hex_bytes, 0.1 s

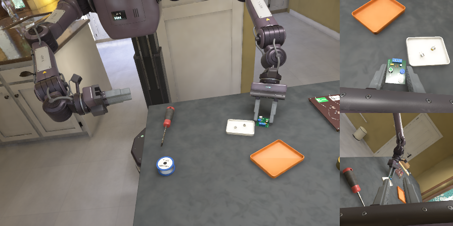R -192 343 591, 96 8 26, 20 -83 -51, 27. L 246 521 602, -28 77 -58, -90 0 43, 39. Camera 537, -10 59 80, 99 16 0

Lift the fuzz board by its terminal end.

800800800800800800C2488280A764800800800BC1
